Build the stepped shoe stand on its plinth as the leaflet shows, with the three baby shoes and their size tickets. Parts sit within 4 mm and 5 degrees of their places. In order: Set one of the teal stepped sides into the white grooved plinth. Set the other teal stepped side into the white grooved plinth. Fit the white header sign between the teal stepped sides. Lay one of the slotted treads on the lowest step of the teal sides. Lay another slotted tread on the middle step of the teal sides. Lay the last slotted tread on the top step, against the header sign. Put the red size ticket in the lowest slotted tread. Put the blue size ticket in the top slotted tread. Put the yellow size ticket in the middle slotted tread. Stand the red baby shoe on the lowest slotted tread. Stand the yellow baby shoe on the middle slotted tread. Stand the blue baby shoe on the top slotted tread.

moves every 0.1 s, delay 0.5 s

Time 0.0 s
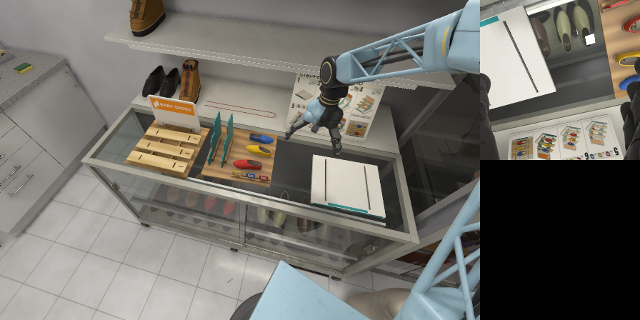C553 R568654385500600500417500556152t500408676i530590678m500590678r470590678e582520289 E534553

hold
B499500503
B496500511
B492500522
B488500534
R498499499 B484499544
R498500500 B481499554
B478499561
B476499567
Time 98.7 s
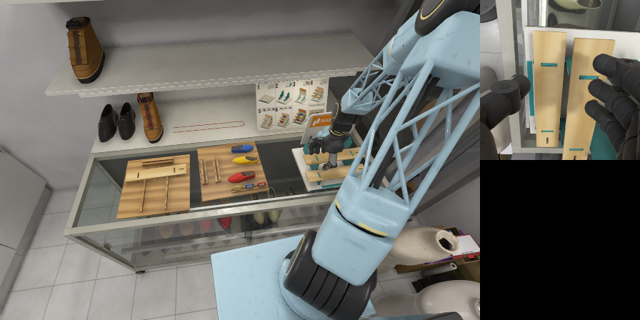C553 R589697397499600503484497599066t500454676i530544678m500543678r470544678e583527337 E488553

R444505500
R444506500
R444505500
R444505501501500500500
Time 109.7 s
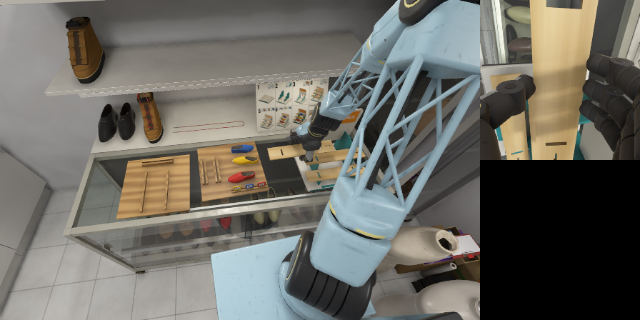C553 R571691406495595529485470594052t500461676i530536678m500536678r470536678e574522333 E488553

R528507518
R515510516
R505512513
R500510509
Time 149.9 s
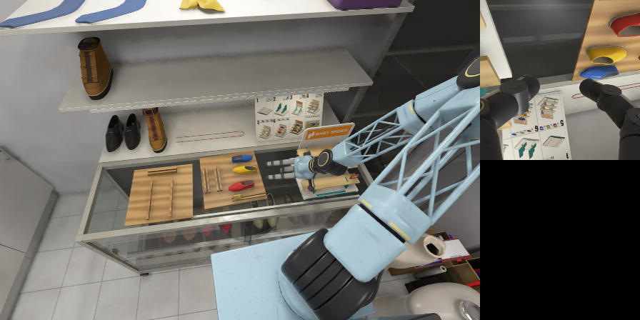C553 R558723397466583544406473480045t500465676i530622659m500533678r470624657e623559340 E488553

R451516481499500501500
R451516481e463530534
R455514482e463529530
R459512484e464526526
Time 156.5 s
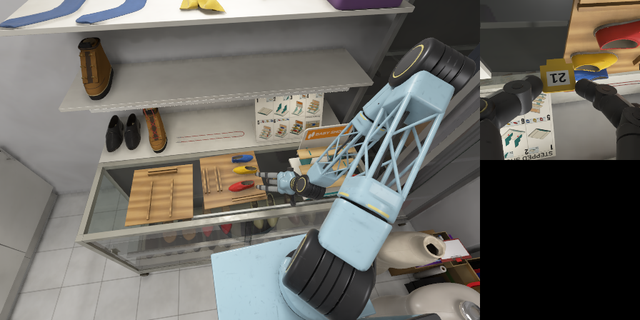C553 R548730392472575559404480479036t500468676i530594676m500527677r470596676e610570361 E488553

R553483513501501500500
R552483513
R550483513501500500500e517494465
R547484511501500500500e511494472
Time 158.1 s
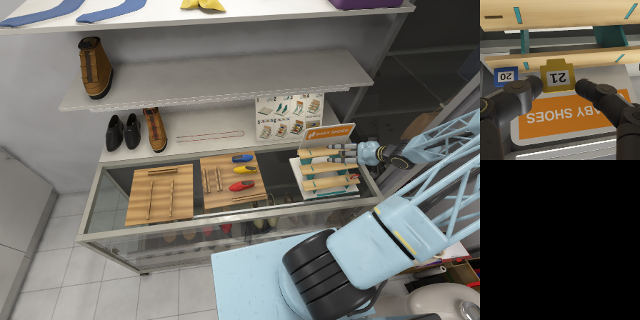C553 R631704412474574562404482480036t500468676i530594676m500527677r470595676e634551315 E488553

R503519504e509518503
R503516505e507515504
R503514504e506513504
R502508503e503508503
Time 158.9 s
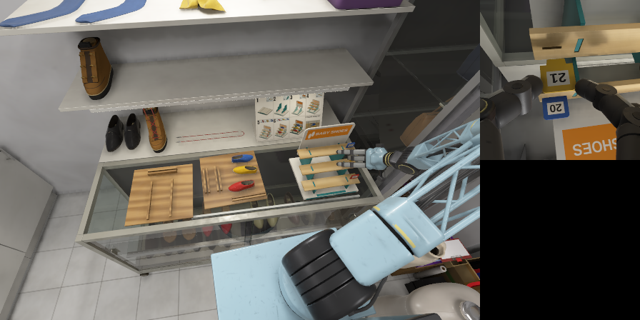C553 R646722417474573563403483480036t500468676i530594676m500527677r470595676e642569322 E488553

R498502498
hold
hold
hold
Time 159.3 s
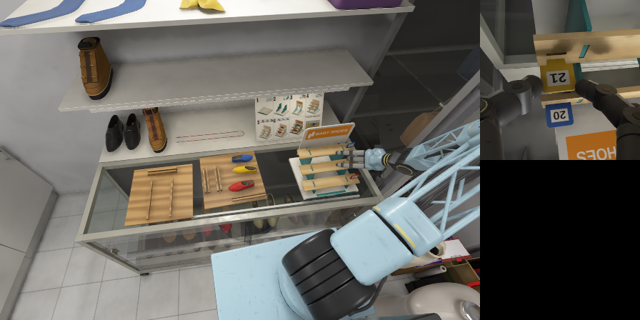C553 R647724418475573563403483480036t500468676i530594676m500527677r470595676e643571323 E488553

R500501499500501499500
R500503499
R500503500
R500503500
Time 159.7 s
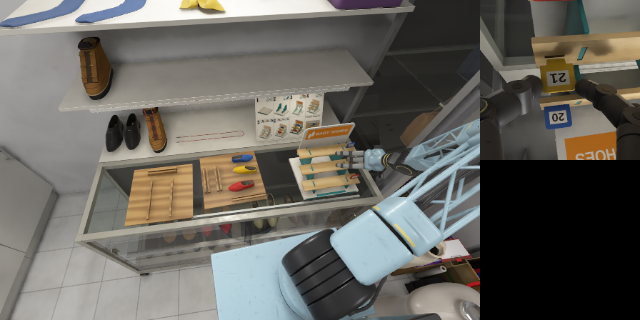C553 R647725417475574562403483481036t500468676i530594676m500527677r470595676e643571323 E488553

R499503500
R499503500
R500502500
hold
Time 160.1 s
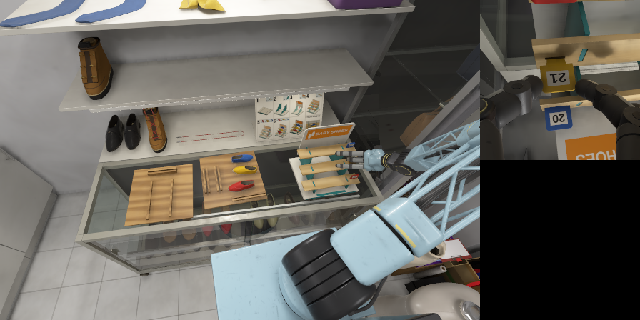C553 R647725417476574563403484481036t500468676i530594676m500527677r470595676e643571322 E488553

Rm500490498r500499500
hold
hold
R500501500
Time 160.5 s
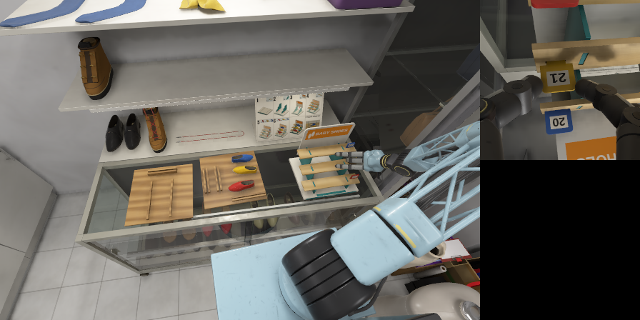C553 R647727417476574563403484481036t500468676i530594676m500527677r470595676e644572323 E488553

R500502500501500501500
R500503500
R500502500
R499501500500499500500
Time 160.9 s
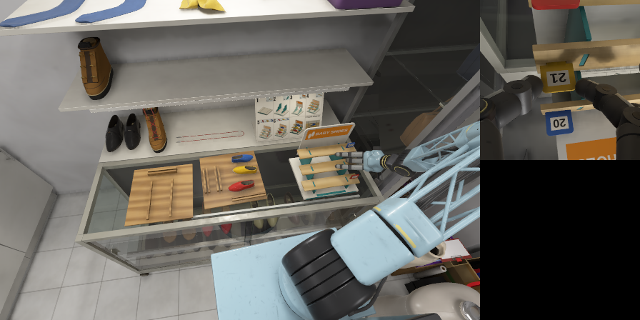C553 R647727417476574563403484481036t500469675i530594676m500528678r470594676e644573323 E488553

Rt500506498m500492498
Rt500502500m500497500
Rt500499500m500501500
hold
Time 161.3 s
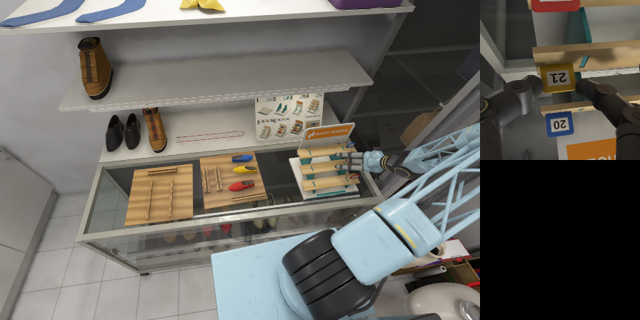C553 R647728417475573563403483481036t500469675i530594676m500528678r470594676e645574322 E488553

Rt500499500
R500500501t500499500m500501500
Rt500496500i500502499m500503500r500502499
Rt500495500m500505500
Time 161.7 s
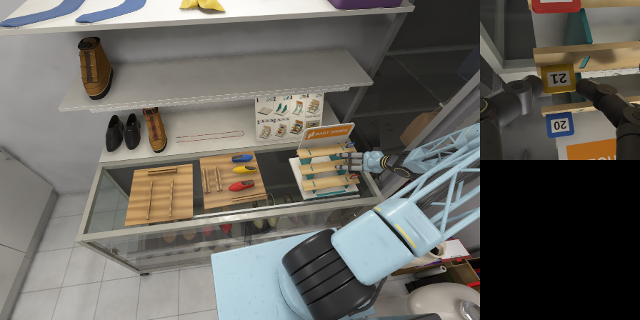C553 R647728417475573563403483481038t500468676i530594676m500529678r470594676e644574323 E488553

Ri500504498r500504498
Rt500498500i500514492r500516492
Ri500520488r500520489
Ri500520488r500516490
Ri500515490r500514489
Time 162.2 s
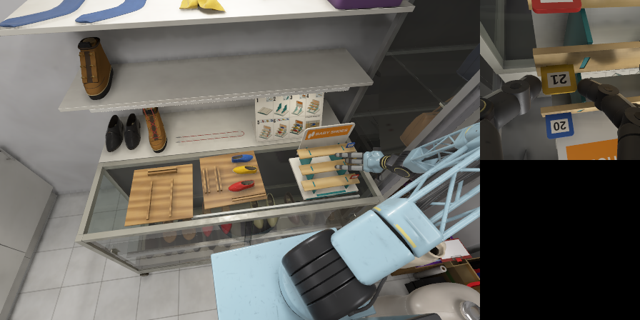C553 R647728417475573563403483481042t500466676i530595676m500531678r470595676e644574323 E488553

Ri500509493r500510492
Ri500506495r500508494
Rr500504497
R500499499
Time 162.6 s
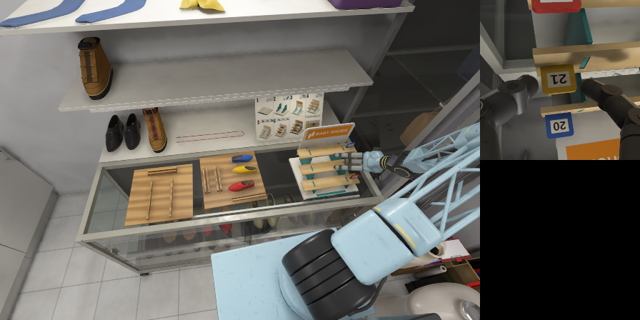C553 R647728417475573563403483481048t500463676i530610667m500535678r470611667e644574323 E488553

R500495498i500501499r500501499
R500491497r500501499e500494494
R500490496e500492493
R500492496e499493496
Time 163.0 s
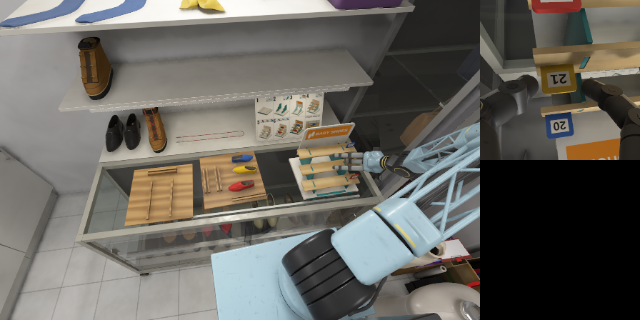C553 R647728417475573563403483481048t500463676i530623658m500535678r470624658e644574323 E488553

R500495498e498496499
Re499499500
hold
hold
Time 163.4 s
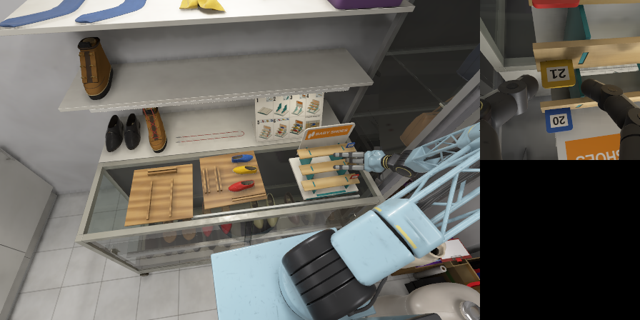C553 R647726416475573563403484480048t500463676i530624657m500535678r470625657e644572322 E488553

Rt500497502i500498502m500503501r500498502
R500500500t500486505i500491508m500516504r500491508
Rt500464505i500479515m500533504r500479515
Rt500451500i500475517m500547500r500472518
Rt500457496i500474514m500536497
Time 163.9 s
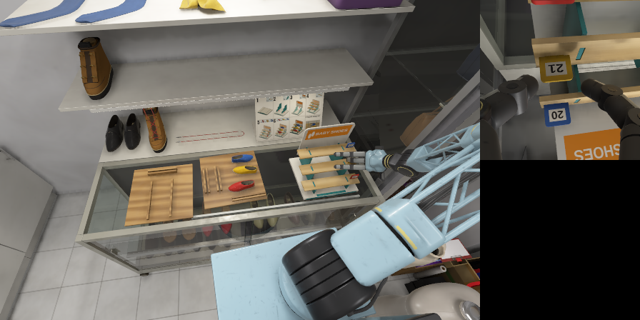C553 R647724416475573563403483481048t500463676i530625657m500535678r470625657e644571321 E488553

Rm500522496r500484508
Rm500512497
Rt500494498m500507498r500495502
hold
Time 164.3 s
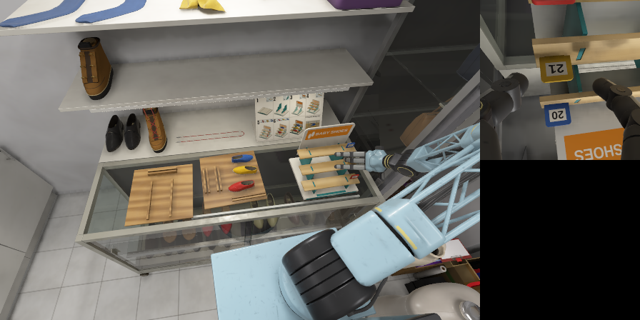C553 R647724416475573563403483481090t500443681i530612667m500557683r470612667e644571321 E488553

R497496498500499500500t500502499i500496500m500497499r500496500
R493490494499497500500t500507500i500492501m500493500r500493500
R485484488498494500500t500510500i500490501m500490500r500490500
R476479483496491500500t500510499i500490500m500490500r500490499
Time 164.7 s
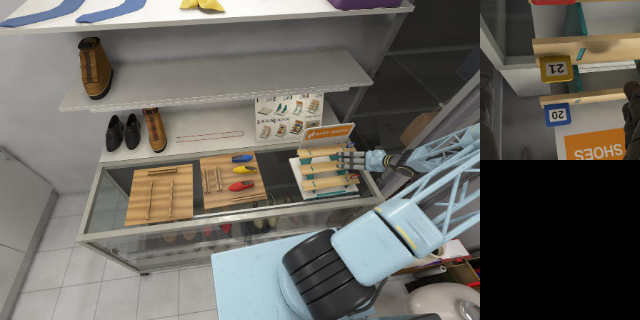C553 R647724416475573563403483481152t500410677i530591678m500589679r470592678e644571321 E488553

R468477481495488499500t500509499i500490499m500489499r500490499
R461479481494486499500t500508499i500490499m500489499r500490499
R456485483493484499500t500507500i500490500m500489500r500489500e469473516
R454490485493483499500t500506500i500490500m500490500r500489500
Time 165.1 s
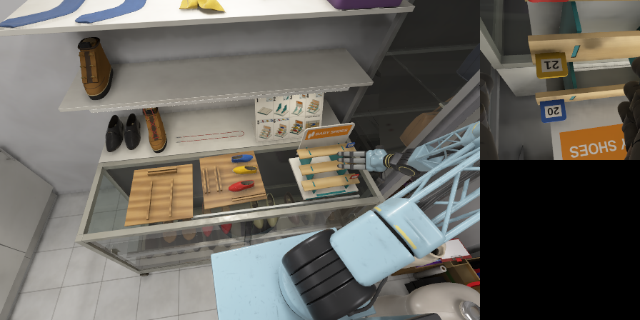C553 R645721414473574562404483478149t500412677i530585678m500585678r470585679e642568321 E488553

R454494487493482498500t500507500i500489500m500489500r500489500
R454497489493482497500t500508500i500489500m500489500r500489500
R455498491493483497500t500509499i500488500m500488500r500488500
R456500492493483497500t500509499i500488500m500488500r500488500e468491523
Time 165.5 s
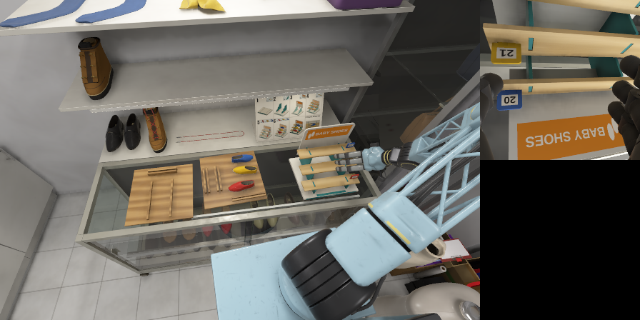C553 R631713406464578551409483463124t500423676i530572678m500571678r470572678e632556324 E488553

R458502493493483497500t500509500i500488500m500488500r500488500
R458504493494483496500t500510500i500488500m500488500r500488500
R458504495494483495500t500510500i500488500m500488500r500488500
R458504496495483495500t500511500i500488500m500489500r500488500
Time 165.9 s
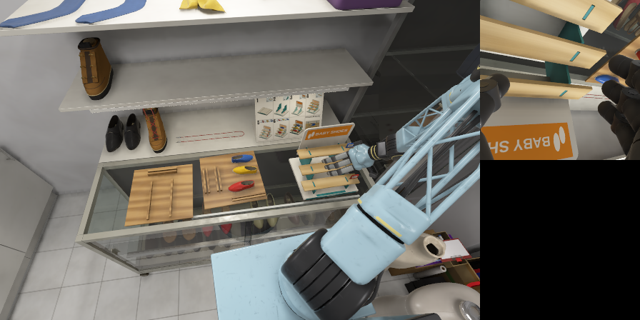C553 R612711400456583534420481443104t500431676i530559678m500558678r470559678e620548332 E488553

R459505496495483495500t500510500i500495500m500495500r500495500e464498523
R460506496495483495500t500511500i500495500m500496500r500495500e464499522
R460507497495483494500t500511500i500497500
R458508497496483494500t500512500
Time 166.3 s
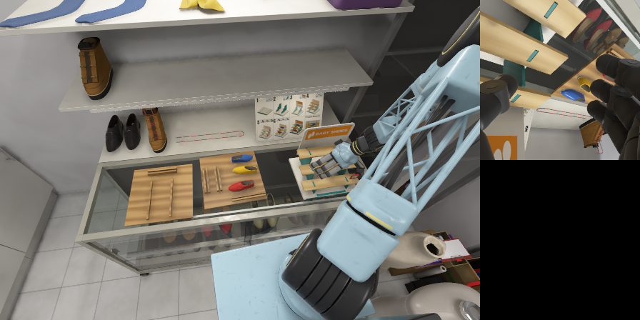C553 R594711397455588516435480427080t500441676i530545678m500544678r470545678e607545341 E488553

R457508497497483494500t500502500i500498500m500498500
R458508498497483494500t500504499i500496499m500496499r500497499
R458509499497484494500t500502500i500499500m500499500r500499500e453504518
R457510499497484493500t500501500r500500501e452505516
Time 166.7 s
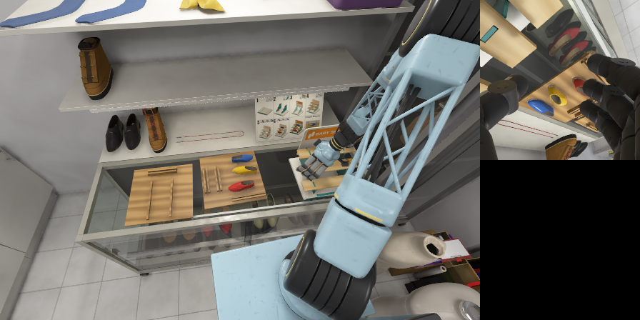C553 R577714395460592499453478414060t500452676i530537678m500536678r470536678e592543351 E488553

R456511499498483493500t500504500i500499500m500499500r500499500
R455511500499483493500t500501500i500501500m500501500r500501500
R456512501499484493500r500500499
R459512502500486494500t500502500r500501500
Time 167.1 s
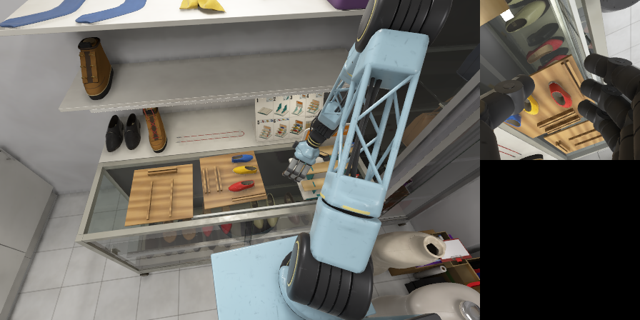C553 R560717394470594486473477406051t500459676i530534678m500533678r470534677e573544360 E488553

R461512503500487495500
R461512504500488495500
R458514506501487494500e440515502
R458515509501488495500e438517499
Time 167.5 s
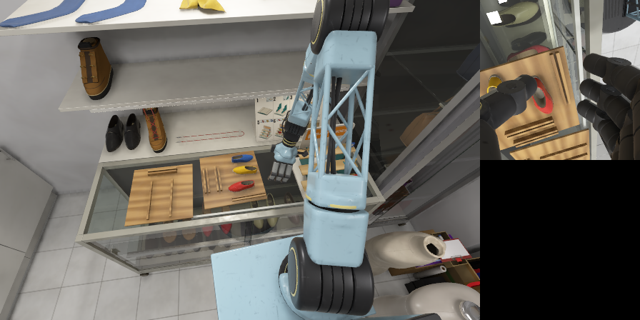C553 R542722394483596478494476403049t500461676i530534678m500533678r470534678e552547367 E488553

R460516511501489495500e443520498
R469513510501491496500e450519495
R478509508501493498500e458515494
R487505505501496499500
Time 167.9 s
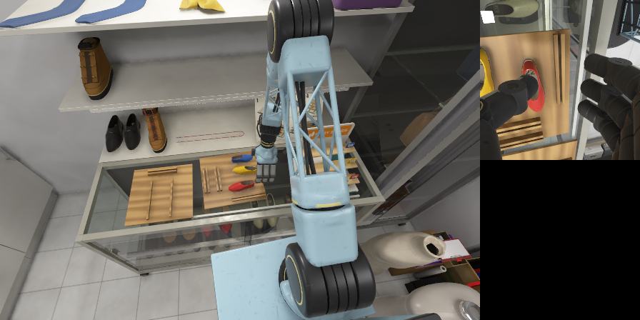C553 R526727395495597475511476404048t500463676i530534678m500534678r470534678e530551370 E488553

R495502502
hold
R501500500
hold
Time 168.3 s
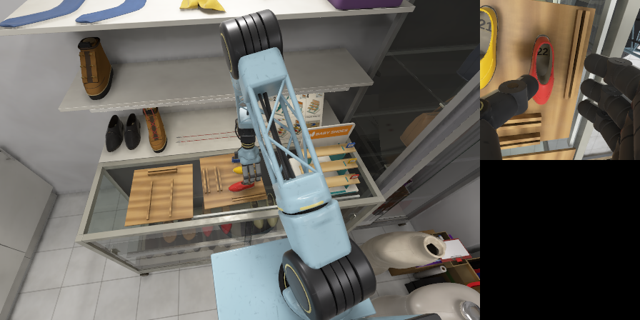C553 R511733400505597476524475406048t500463676i530534678m500534678r470534678e507559369 E488553

R499505499e495505501
R500513499e489513503
R501523500500499500500e483521505
R500529500500498500500e479528506
